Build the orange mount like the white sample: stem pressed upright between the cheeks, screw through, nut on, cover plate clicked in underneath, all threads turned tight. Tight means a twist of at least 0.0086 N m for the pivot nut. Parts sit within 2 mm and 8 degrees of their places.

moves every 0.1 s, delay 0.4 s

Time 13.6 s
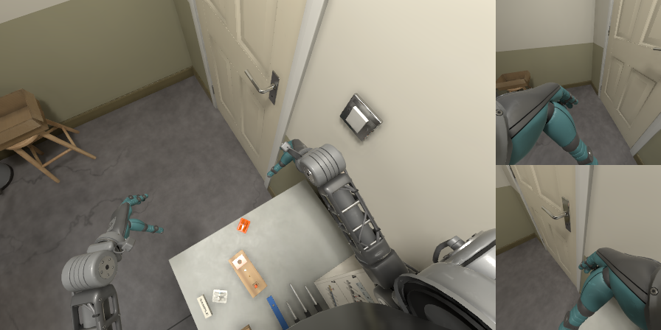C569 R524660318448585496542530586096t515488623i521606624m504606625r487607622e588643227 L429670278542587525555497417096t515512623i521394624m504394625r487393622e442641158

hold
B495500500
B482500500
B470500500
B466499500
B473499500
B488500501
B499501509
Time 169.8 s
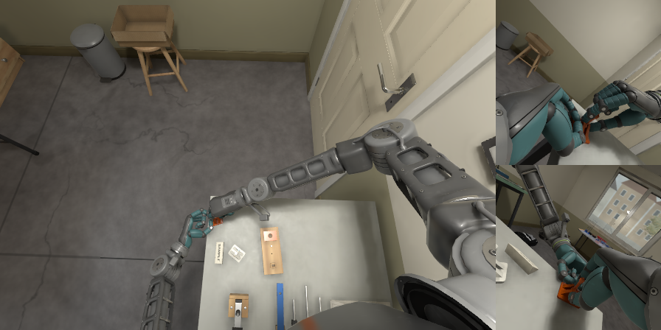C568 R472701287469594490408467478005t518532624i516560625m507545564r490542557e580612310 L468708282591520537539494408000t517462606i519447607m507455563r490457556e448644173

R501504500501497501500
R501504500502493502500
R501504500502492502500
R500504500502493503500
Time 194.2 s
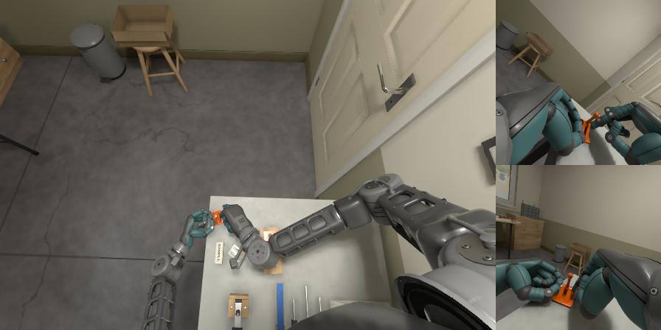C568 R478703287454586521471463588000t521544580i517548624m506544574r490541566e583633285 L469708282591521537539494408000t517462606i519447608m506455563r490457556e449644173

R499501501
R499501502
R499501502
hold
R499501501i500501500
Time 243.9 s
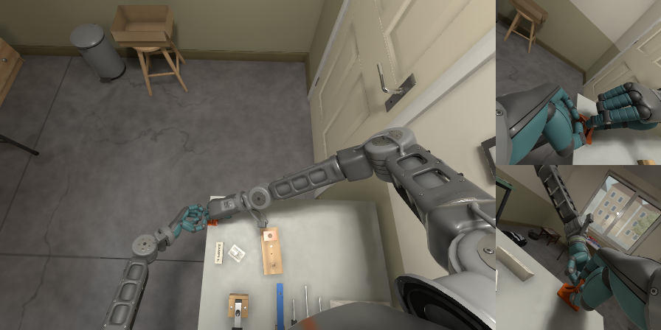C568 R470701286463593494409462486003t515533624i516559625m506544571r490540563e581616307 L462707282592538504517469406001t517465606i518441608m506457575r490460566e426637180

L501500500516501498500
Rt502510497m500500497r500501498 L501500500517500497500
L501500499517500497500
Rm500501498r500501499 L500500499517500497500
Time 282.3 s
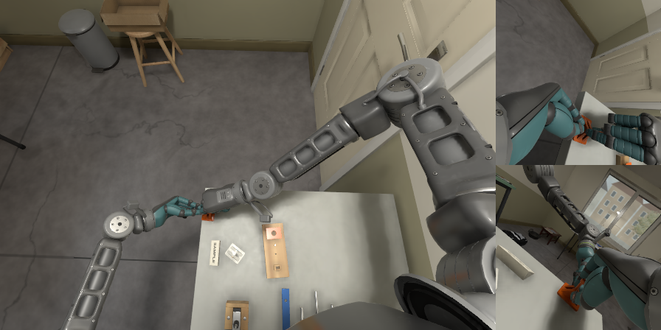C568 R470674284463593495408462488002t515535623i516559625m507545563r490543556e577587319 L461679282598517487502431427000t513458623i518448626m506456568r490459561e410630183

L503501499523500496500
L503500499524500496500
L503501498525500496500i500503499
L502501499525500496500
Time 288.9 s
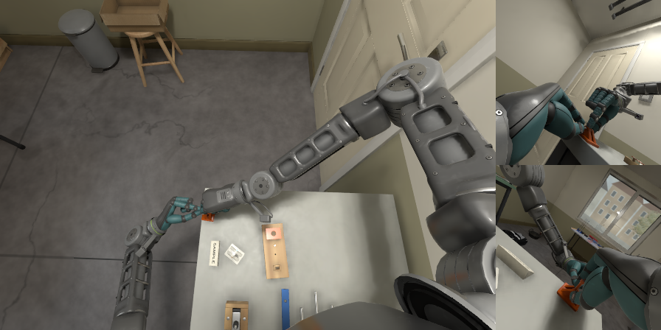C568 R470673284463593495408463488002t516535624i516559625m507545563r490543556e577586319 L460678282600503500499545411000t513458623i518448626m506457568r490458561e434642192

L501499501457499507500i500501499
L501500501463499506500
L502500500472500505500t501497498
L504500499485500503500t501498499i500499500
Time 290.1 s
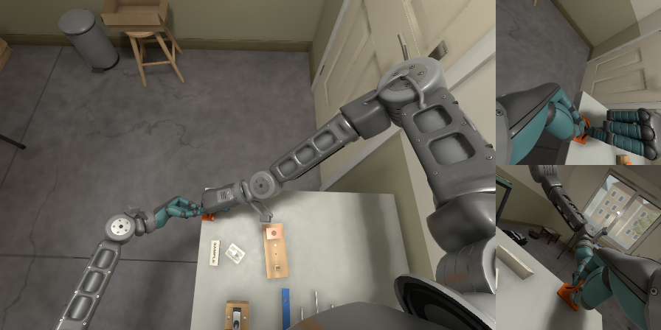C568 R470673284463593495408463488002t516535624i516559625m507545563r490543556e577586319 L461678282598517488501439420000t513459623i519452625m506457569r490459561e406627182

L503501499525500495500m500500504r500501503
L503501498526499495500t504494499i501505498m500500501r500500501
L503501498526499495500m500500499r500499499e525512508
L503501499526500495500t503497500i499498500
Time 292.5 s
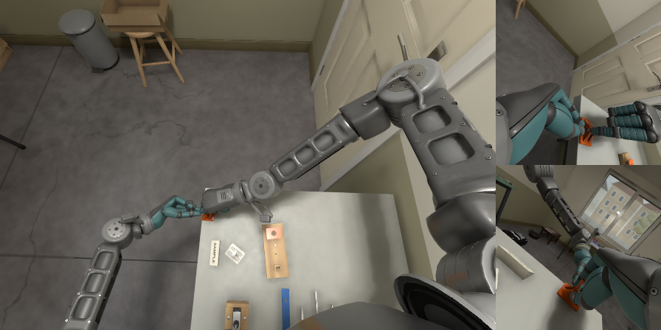C568 R470674284463593495408462488002t515535623i516559625m507545563r490543556e577587319 L458680283598514488496452413000t512461625i517451625m506456574r490460566e410630182

L500499500t503495499i501502499m500500497
Lr500499498
Lt502497499i500499500m500500499r500499500
Lt502498500i499497501m500500502r500500501
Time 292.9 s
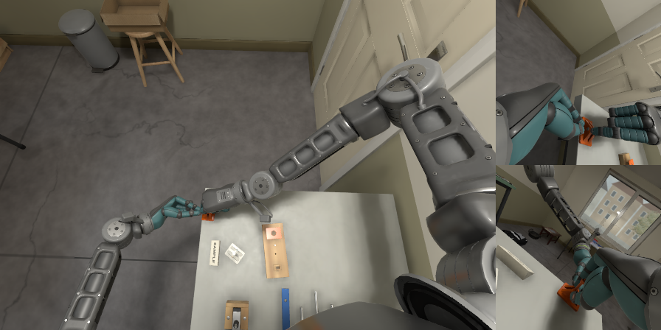C568 R470674284463593495408462488002t515535623i516559625m507545563r490543556e577587319 L458680282598514488496451413000t512460624i517450625m506456573r490460565e410630182

Lt502498499m500500503r500501503
Lt502497499i500498500m500500503
Lt502494498i501503499m499500500r499500500
L501500499497500500500m500500498r500499498
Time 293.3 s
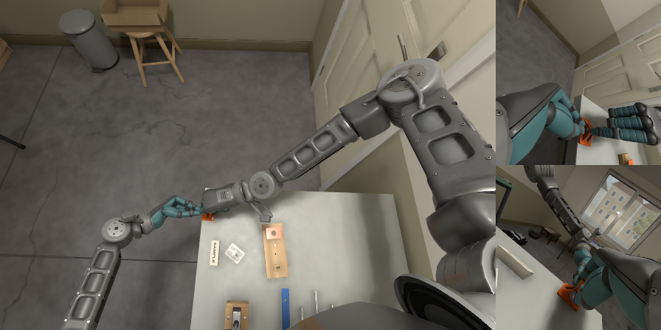C568 R470674284463593495408462488002t515535623i516559625m507545563r490543556e577587319 L458679282598514488496451413000t512461625i518451625m506456570r490459562e409630182

L503499498482497503500m500500497e484487505
L505498498466495506500t502496499r500500498
L505498498466495506500t502497499i500503499
L507499499481497503500r500500499
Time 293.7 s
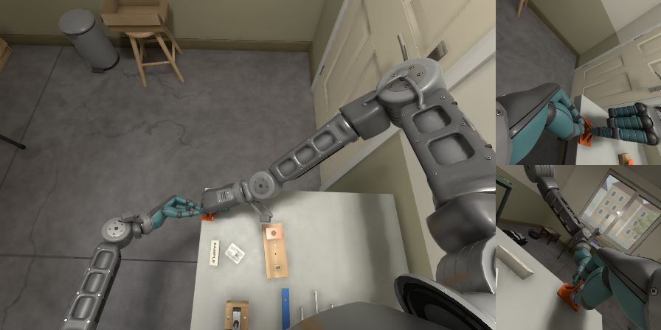C568 R470674284463593495408462488002t515535623i516559625m507545563r490543556e577587319 L458679282598514488496451413000t513459624i518448626m506456573r490460565e409630182

L508500498500499500500i500502499
L505500498518500498500
L504500498530500496500i500502499
Rt503516495 L504500498536500495500i500503499
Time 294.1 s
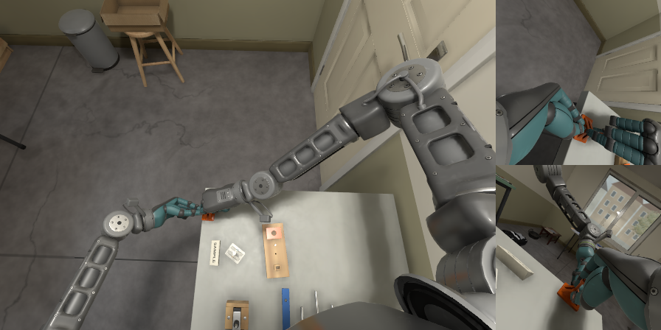C568 R470674284463593495408462488002t515535623i516559625m507545563r490543556e577587319 L460679282598516488504423436000t513459624i518448626m506456570r490459562e402623187

L503500499538500495500i500505498
L503501499540499496500t502498500i500506498
L503501499541499495500
L503502498542499495500i500503499
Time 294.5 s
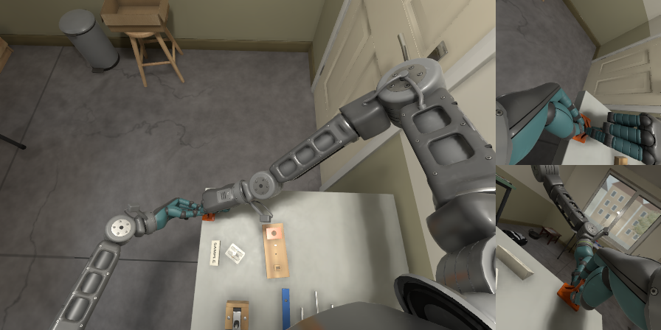C568 R470674284463593495408462488002t515535623i516559625m507545563r490543556e577587319 L461679282599515492503441419000t513457623i518449625m506456570r490459562e408628179

L502501499543499495500t503496500
L502502499544499495500
L501501499537499496500i501505499
L498500500521499497500
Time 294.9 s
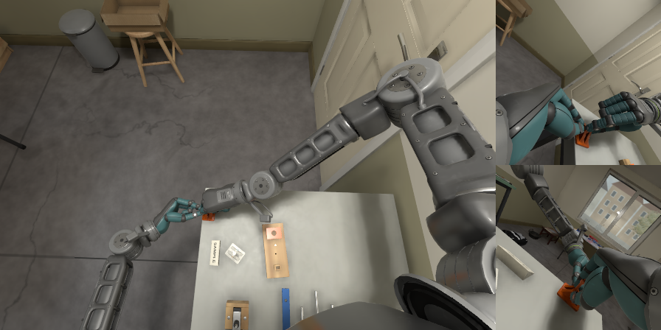C568 R470674284463593495408463488002t515535624i516559625m507545563r490543556e577587319 L461678282599512499501487401000t512458624i517449625m506456570r490459562e420637176

L496501500499500500500
L496501500473500503500i500505498m500500501r500500501e480495472
L497500499457500505500i500504499e465489460
L498499499453500505500t502497499i500502499m500500501r500500501e454480469
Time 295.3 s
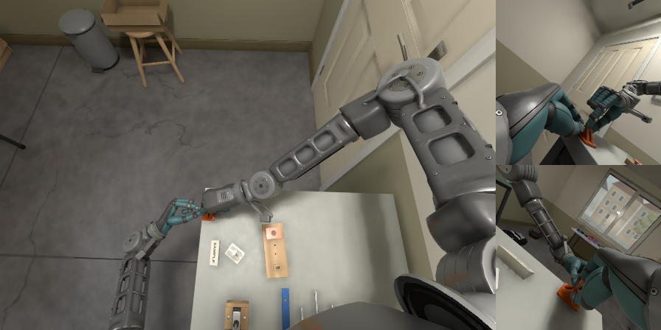C568 R470674284463593495408463488002t515535624i516559625m507545563r490543556e577586319 L461678282600504505502544410000t513457624i516447626m506456570r490459562e434643187

L500499501454500505500t502498499i501500500m500500502r500500502
L500500501455499505500t502497499
L500500501456499505500t502498499i500499500m500500502r500500502
L500500501457499504500
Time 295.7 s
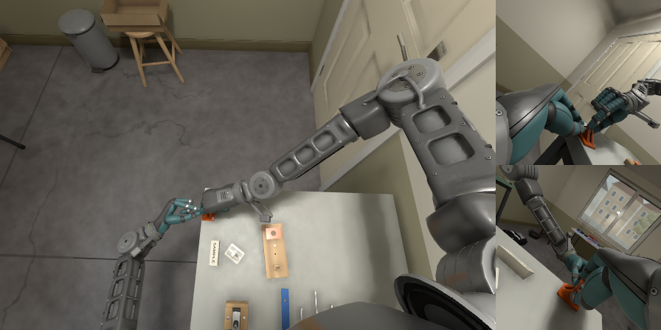C568 R470674284463593495408463488002t515535624i516559625m507545563r490543556e577587319 L460679282600508502501516401000t513459625i517449625m506457570r490459562e427640180

L501500501462500504500m500500501
L502501500470500503500m500500501e484483524
L504501500483500502500
Rt504516495 L505500499497500500500
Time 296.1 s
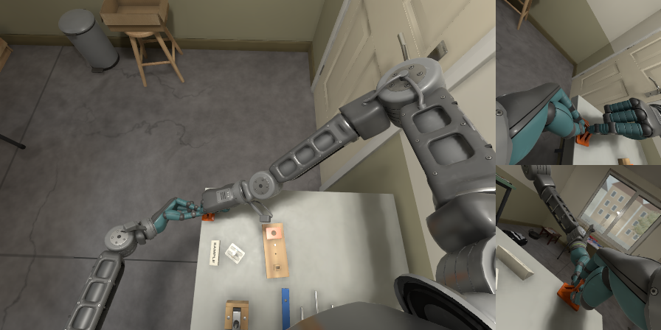C568 R470674284463593495408462488002t515535624i516559625m507545563r490543556e577587319 L460679282599515494502452412000t513460625i518449625m506457573r490459564e407628179

L505499499514500498500
L504499499527500497500i500499500
L504500498534500496500t502497500
L503500498538500495500
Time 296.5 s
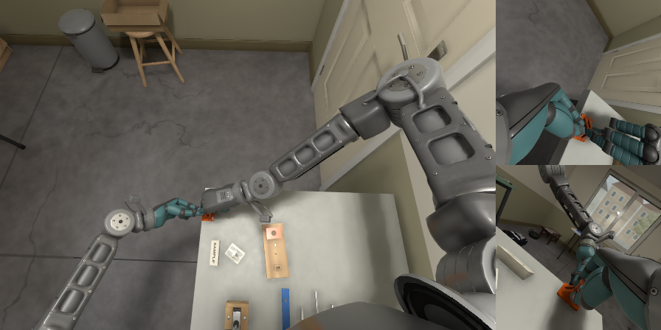C568 R470673284463593495408462488002t515535624i516559625m507545563r490543556e577586319 L461679282598516488505420440000t513461624i517450625m506457574r490459565e400621188

L503500499540499495500t502495499i500503499m500500499
L503501499541499495500t502498500i499498501
L503501499542499495500
L502501499543499495500m500500501
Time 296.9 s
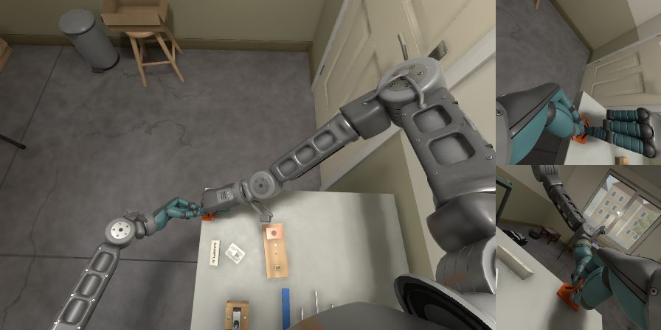C568 R470673284463593495408462488002t516535624i516559625m507545563r490543556e577586319 L461678282598516492503443418000t513459624i517451625m506457574r490459565e404626181

R500504499 L502501499543499494500t503497500i500501500
L501501499540499495500
L499501500526499497500t503496499i501503499m500500499
L497501500507499499500
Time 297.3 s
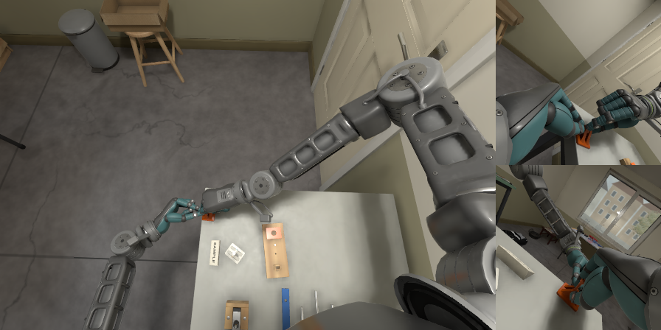C568 R470673284463593495408463488002t516534624i516559625m507545563r490543556e577586319 L461678282599511500500498400000t513459625i517450625m506457573r490459565e421637177

L496501500481500502500r500500499e485495480
L497500499460500504500t502495499i500504499m500500499e469489463
L498500499453500505500m500500499r500500499
L500499500453499505500m500500498r500500499
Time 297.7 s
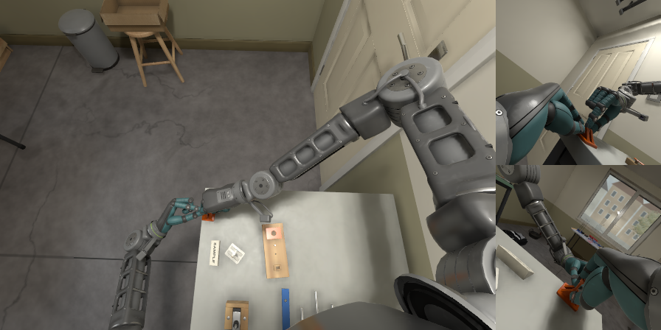C568 R470673284463593495408463488002t516534624i516559625m507545563r490543556e577586319 L461678282600504504502548412000t513459625i517448626m506457574r490459565e433642189

L501499501455499505500t502496499i500503499m500500499
L500500501456499504500
L499501501456500504500m500500501r500500501e460468522
L500500501461500504500t502496498
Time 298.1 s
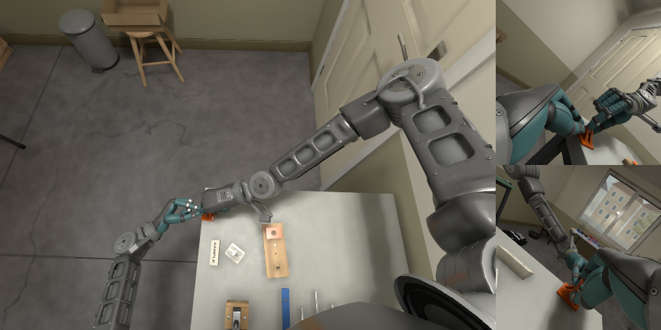C568 R470674284463593495408462488002t517535624i516559625m507545563r490543556e577587319 L460679282599510500500504400000t513459625i517448626m506457572r490459564e423638179

L501500501467499504500m500500501
Rt501515495 L504501499479499503500
L507500499492500501500i501502499
L506500499509501499500r500500499
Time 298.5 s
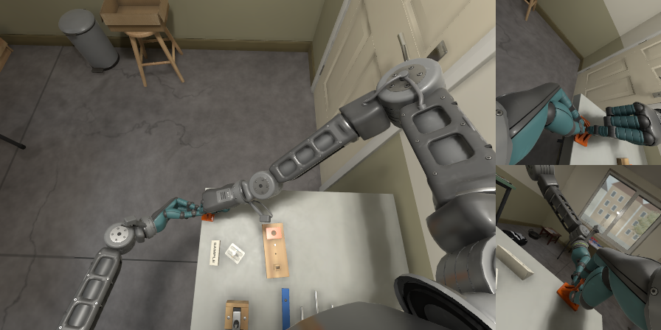C568 R470674284463593495408462488002t517535624i516559625m507545563r490543556e577587319 L460679282599515492502443418000t513459625i517449626m506457571r490459564e404626181

L505500499524501497500t502497500i501500500
L504500498533500495500t503495499i500504499m500500499
L503500498537499495500i500503499
L503500499539499495500t503495499i500504499r500500499
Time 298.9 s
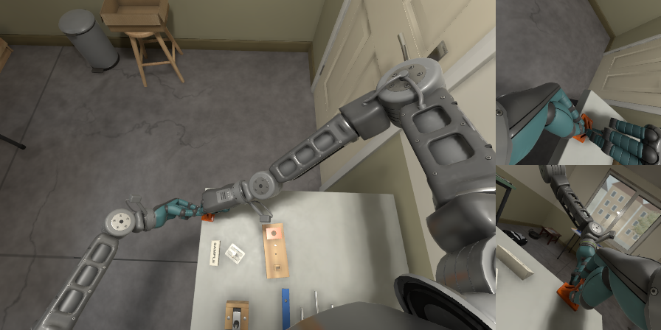C568 R470674284463593495408462488002t517535624i516559625m507545563r490543556e577587319 L461679282598516488506421439000t512459624i517450625m506457572r490459564e400621187

L503500499540499495500t503496499i500501500r500501500
L503501498541499495500m500500501r500500501
L503502498542499495500i500501500
L502502499544499495500t502495499i500503499
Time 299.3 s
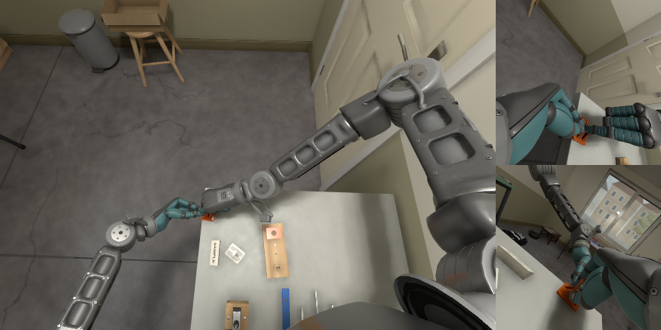C568 R470674284463593495408463488002t517535624i516559625m507545563r490543556e577586319 L461678282599515494502452412000t512459625i517450625m506457572r490459564e406628179

L502502499543499495500m500500499
L500501500531499496500r500500499
L498501500515499498500t502496499i500502499
Rt500516495i504477490 L497501499m500500501r500501500
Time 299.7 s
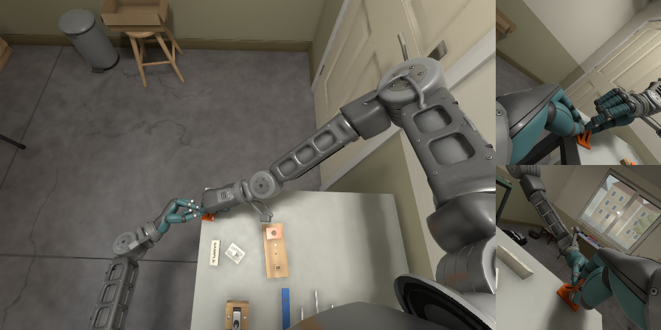C568 R470674284463593495408463488002t517535624i516559625m507545563r490543556e577586319 L461678281600510501500508400000t513459625i517448626m506457572r490459564e424639178

L498501499t502497499i500501500r500500501
Li500499500m500500502r500500502
Li500500501
Lt502495499i500502499
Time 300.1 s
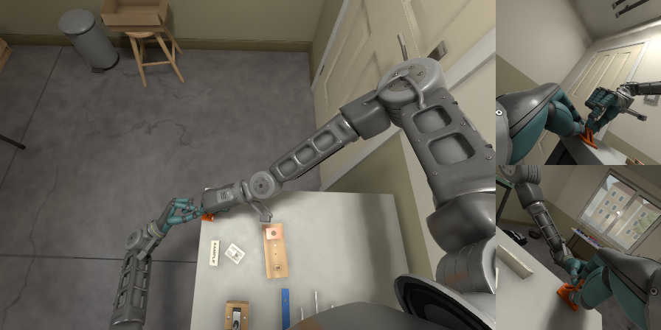C568 R470674284463593495408463488002t517535624i516559625m507545563r490543556e577587319 L461678282600503504502550413000t513459625i517449625m506457571r490459564e433642190

Lt502495499i501504499r500500499
L500500500496500500500t502495499m500500498e494498495
L499500500478500502500i501505499r500500498
L498500500460501505500i500504499m500500498
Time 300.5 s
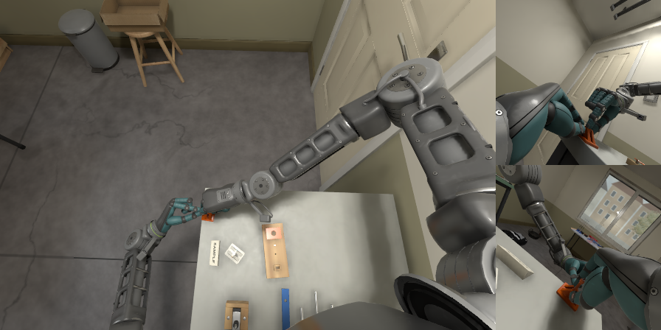C568 R470674284463593495408462488003t517535624i517559625m507545563r490543556e577587319 L460678282600503505503550414000t513460625i517448626m506457573r490460565e433642190

L498500499453500505500t502496499i500503499
L500499500453499505500
L501499501454500505500
L500499501456500505500t502497499i500501500m500500501r500500501
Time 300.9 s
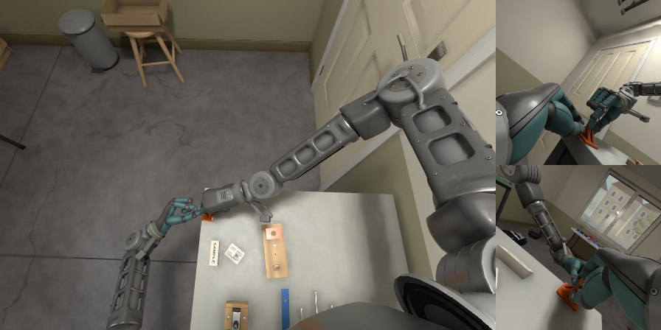C568 R470674284463593495408462488002t517535624i517559625m507545563r490543556e577587319 L460678282600506503501531405000t513459625i517448626m506457572r490459564e427640182

L499500501457499505500e460467521
L501501500461499504500t502496498m500500501
L501501500467500504500i501503499
L504501500479500502500m500500499r500500499
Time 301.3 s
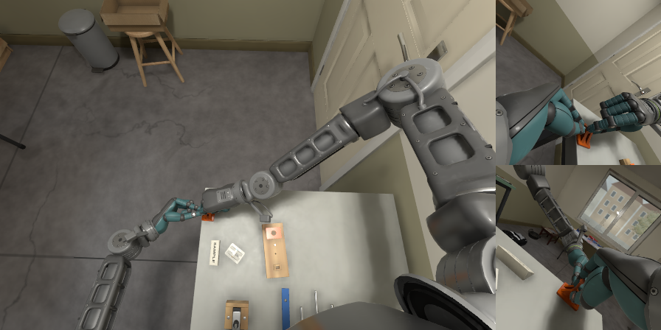C568 R470674284463593495408462488002t516535624i517559625m507545563r490543556e577587319 L460679282599513497501471404000t513459625i517449626m506457571r490460563e412632177

L506500499
L506500498509500499500r500500499
L505500498523500497500m500500499r500500499
L504500498532500496500
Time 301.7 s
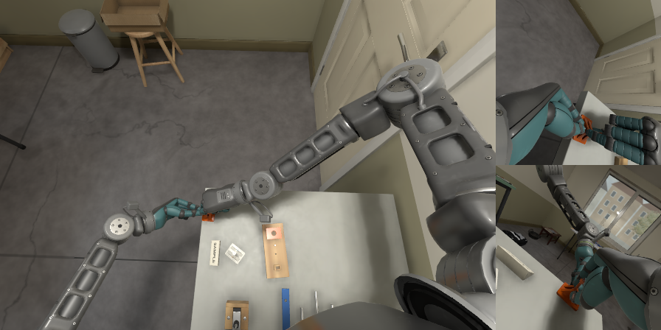C568 R470674284463593495408462488002t516535624i517559625m507545563r490543556e577587319 L460679282598516489505425434000t513459624i517448626m506457572r490460564e400621187

L504500499537500495500
L504500499540500495500
Rt502516495 L504501499541499495500
L503501499541499495500
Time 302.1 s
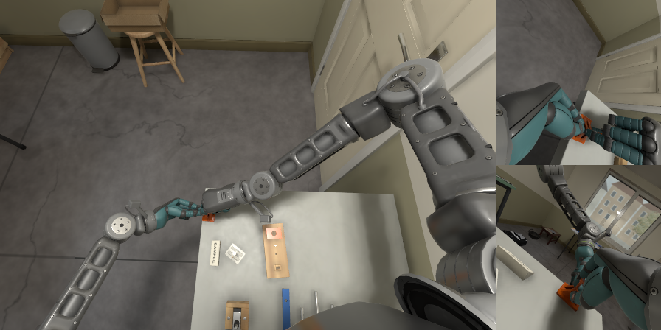C568 R470674284463593495408462488002t516535624i517559625m507545563r490543556e577587319 L461679282598516491504435424000t513458624i517448626m506457571r490459563e403624182

L503501499542499495500
L503501499544499495500i500502499
L502501499543499495500
L500501499531499496500t501498499
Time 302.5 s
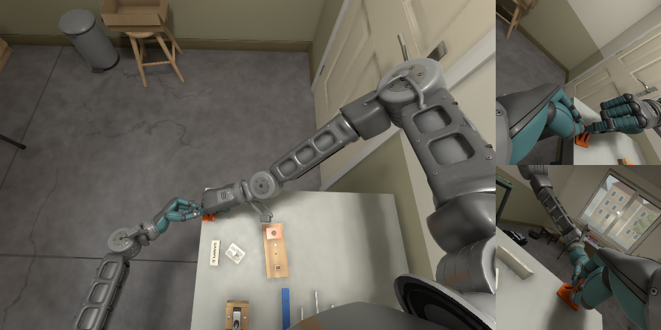C568 R470674284463593495408462488002t516535624i517559625m507545563r490543556e577587319 L461678282599513498501479402000t513459624i517448626m506457570r490460563e415633177

L498501500
Rt503516495 L496500500488500501500e488497487
L496500500465500504500e471491465
L497500499454500505500e461484463
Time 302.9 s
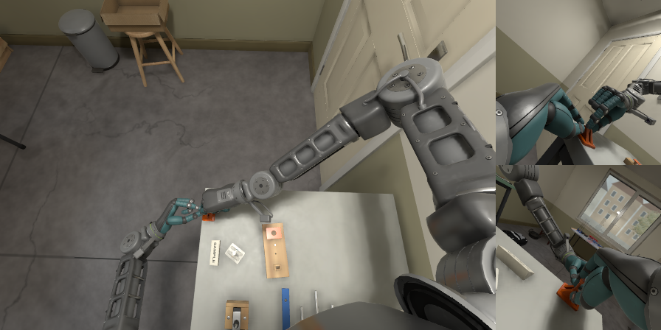C568 R470674284463593495408463488002t516535624i517559625m507545563r490543556e577587319 L461678281600506504501538408000t513458624i517447626m506457570r490460563e431642185

L499499500453499505500
L500499501454499505500
L500500501455499504500
L500500501456500504500
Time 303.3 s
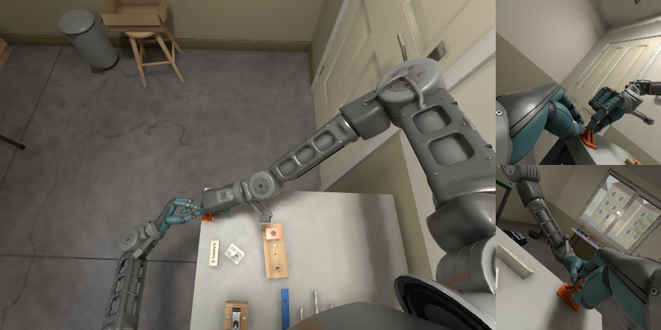C568 R470674284463593495408462488002t516535624i518559625m507545563r490543556e577587319 L460678282600507503500527404000t513459624i517448626m506457570r490460563e427640183

L500500500460500504500
Rt504515495 L501500500465499504500
L503501500475499503500
L506500500488500502500
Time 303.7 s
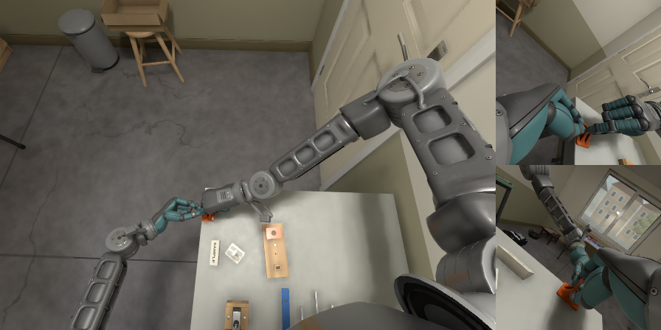C568 R470674284463593495408462488002t516535624i518559625m507545563r490543556e577587319 L460678282599514496501461408000t513459624i517448626m506457570r490460563e409629178

L506501499504501500500e500500499
L504500498519500497500
L504500498530500496500
L504500498536500496500
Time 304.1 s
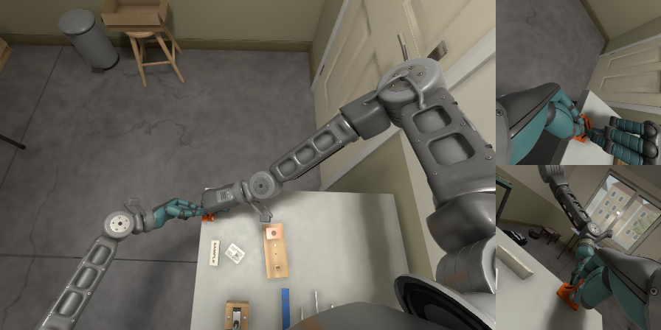C568 R470674284463593495408462488002t516535624i518559625m507545563r490543556e577587319 L460678282598516489505422438000t513459624i517448625m506457570r490460563e399620188

L504500499539500495500
L503501498540499495500
L503502498541499495500
L503502499542499495500
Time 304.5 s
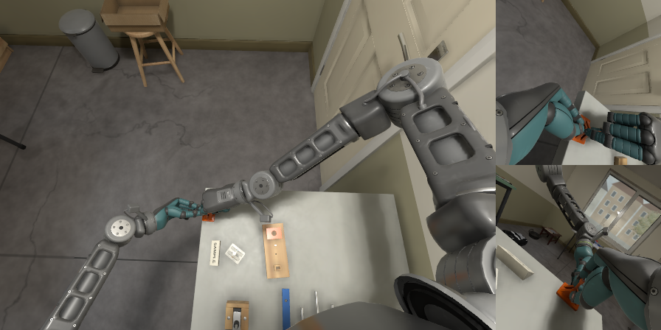C568 R470674284463593495408462488002t516535624i518559625m507545563r490543556e577587319 L461678282598516492504437423000t513458623i517448626m506457570r490460563e402623183

L502501499543499495500
L502501499544499494500
L501501499536499495500
L498501500520499497500
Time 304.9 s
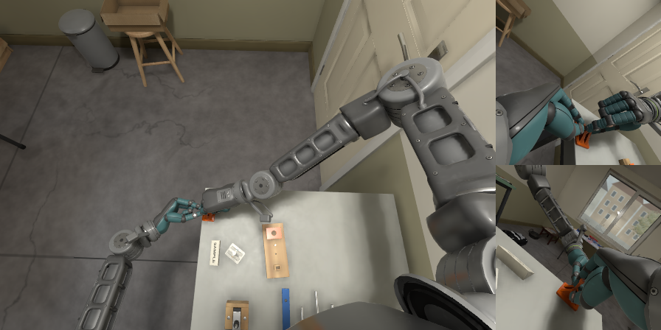C568 R470674284463593495408462488002t517535624i518559625m507545563r490543556e577586319 L461678281599512499501488401000t513458623i517448626m506457570r490460563e417635177

L496501500496500500500e494497497
L496500499471500503500e477493470
L497500499456500505500e464486461
L499500499453500505500
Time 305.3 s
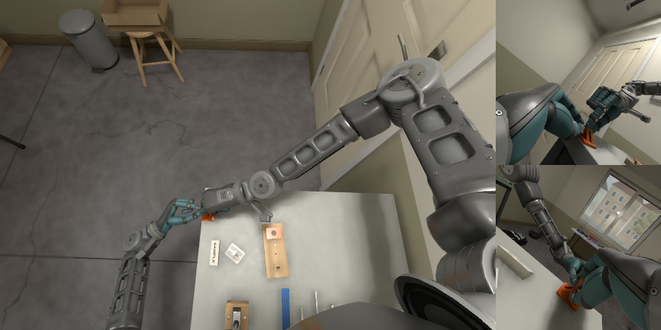C568 R470673284463593495408463488003t517535624i518559625m507545563r490543556e577586319 L461678282600504504502545411000t513458623i517447626m506457570r490460563e432642188

L500499501454499505500
L500499501455499505500
L499500500456500505500
L499501501458500505500
